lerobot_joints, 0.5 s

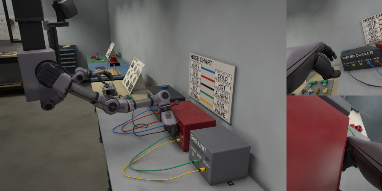R joints 49 2 41 -32 -93 107, 637 -395 68, 13 3 -99, -28 -96 -7, 8, tips 15 35 124, 22 59 125, 5 58 125, -12 43 57, -28 40 51. L joints -5 22 140 18 -55 30, 492 260 260, 58 -35 -73, -81 -12 -58, 41, tips 15 -19 124, 23 -75 125, 5 -74 125, -13 -75 122, -34 -75 109. Torso joints 504. Base. Camera -72 -1414 726, 43 84 -32, 89 -46 -3
{"right_j1.pos": 48.9, "right_j2.pos": 2.0, "right_j3.pos": 40.7, "right_j4.pos": -32.2, "right_j5.pos": -92.7, "right_j6.pos": 106.7, "right_grip.pos": 9, "right_thumb_x.pos": 14.8, "right_thumb_y.pos": 35.3, "right_thumb_z.pos": 124.0, "right_index_x.pos": 21.5, "right_index_y.pos": 59.3, "right_index_z.pos": 125.5, "right_middle_x.pos": 5.0, "right_middle_y.pos": 58.1, "right_middle_z.pos": 125.0, "right_ring_x.pos": -11.7, "right_ring_y.pos": 42.8, "right_ring_z.pos": 56.8, "right_little_x.pos": -27.7, "right_little_y.pos": 39.9, "right_little_z.pos": 51.3, "left_j1.pos": -5.0, "left_j2.pos": 21.7, "left_j3.pos": 140.0, "left_j4.pos": 17.8, "left_j5.pos": -55.2, "left_j6.pos": 29.9, "left_grip.pos": 42, "left_thumb_x.pos": 14.8, "left_thumb_y.pos": -19.0, "left_thumb_z.pos": 124.4, "left_index_x.pos": 23.0, "left_index_y.pos": -74.7, "left_index_z.pos": 125.3, "left_middle_x.pos": 5.0, "left_middle_y.pos": -74.4, "left_middle_z.pos": 125.4, "left_ring_x.pos": -13.3, "left_ring_y.pos": -74.7, "left_ring_z.pos": 121.8, "left_little_x.pos": -34.0, "left_little_y.pos": -75.2, "left_little_z.pos": 109.2, "t1.pos": 504.5, "forward.pos": 0.0, "left.pos": 0.0, "turn_left.pos": 0.0}

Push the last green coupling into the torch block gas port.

{"right_j1.pos": 47.6, "right_j2.pos": 1.9, "right_j3.pos": 45.3, "right_j4.pos": -32.5, "right_j5.pos": -95.5, "right_j6.pos": 105.1, "right_grip.pos": 24, "right_thumb_x.pos": 14.9, "right_thumb_y.pos": 27.9, "right_thumb_z.pos": 124.8, "right_index_x.pos": 22.0, "right_index_y.pos": 65.3, "right_index_z.pos": 125.2, "right_middle_x.pos": 5.0, "right_middle_y.pos": 65.9, "right_middle_z.pos": 125.7, "right_ring_x.pos": -11.5, "right_ring_y.pos": 40.3, "right_ring_z.pos": 65.7, "right_little_x.pos": -27.4, "right_little_y.pos": 37.7, "right_little_z.pos": 59.3, "left_j1.pos": -5.0, "left_j2.pos": 21.8, "left_j3.pos": 140.0, "left_j4.pos": 17.8, "left_j5.pos": -55.2, "left_j6.pos": 29.9, "left_grip.pos": 43, "left_thumb_x.pos": 15.5, "left_thumb_y.pos": -19.1, "left_thumb_z.pos": 124.0, "left_index_x.pos": 23.2, "left_index_y.pos": -74.1, "left_index_z.pos": 125.8, "left_middle_x.pos": 5.0, "left_middle_y.pos": -74.8, "left_middle_z.pos": 125.9, "left_ring_x.pos": -13.6, "left_ring_y.pos": -74.5, "left_ring_z.pos": 121.8, "left_little_x.pos": -34.3, "left_little_y.pos": -74.9, "left_little_z.pos": 109.2, "t1.pos": 504.4, "forward.pos": 0.2, "left.pos": 0.0, "turn_left.pos": 0.0}
